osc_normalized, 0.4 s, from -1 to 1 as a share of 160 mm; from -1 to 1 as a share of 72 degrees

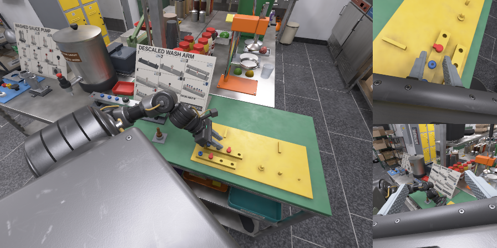R 325 12 581, 20 97 -10, 97 -19 15, 110. L 457 271 70, 51 -53 -68, -72 -69 0, 32. Base. Head 50 49. Camera 100 60 631, 42 50 -75, 76 -64 0

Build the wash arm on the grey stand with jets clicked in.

[0.000, 0.000, 0.000, 0.000, 0.000, 0.000, -1.00, -0.002, -0.004, -0.114, 0.000, 0.000, 0.000, 0.41, 0.000, 0.000, 0.000, 0.000, 0.000]
